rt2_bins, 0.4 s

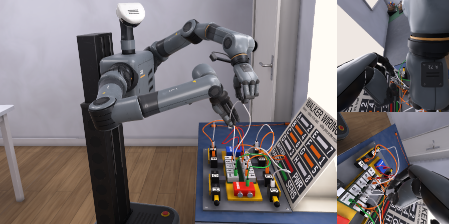R 530 -253 227, 53 -11 -84, -6 98 -16, 0, tips 17 40 122, 25 60 125, 6 51 123, -13 52 121. L 574 -251 309, -1 1 -100, -52 85 1, 7, tips 17 -30 107, 25 -63 109, 6 -44 75, -13 -40 66. Base. Camera 609 -1358 623, -26 92 -30, 97 26 -5

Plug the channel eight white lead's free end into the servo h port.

0 112 87 115 164 133 110 255 128 128 128 128 127 127 128 129 128 128 128 128 123 180 134 128 128 118 236 128 128 128 128 128 128 128 128 128 128 128 128 128 128 128
